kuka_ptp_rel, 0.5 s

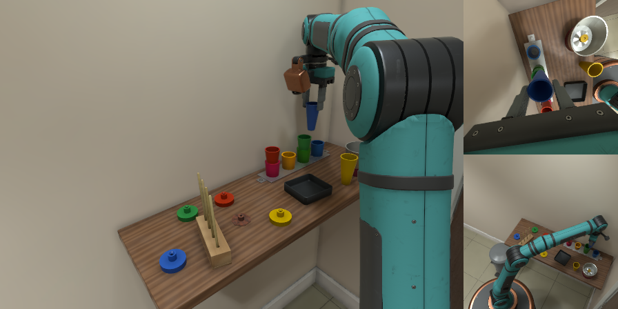R joints 47 17 71 0 91 -132, 589 -557 207, 0 1 -100, -100 9 0, 47. Base. Camera 93 217 458, 69 -58 -42, -66 -75 -6

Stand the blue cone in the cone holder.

PTP_REL {A1 1.41, A2 2.64, A3 1.32, A4 -0.01, A5 -4.01, A6 -1.41}
GRIP(44.4)
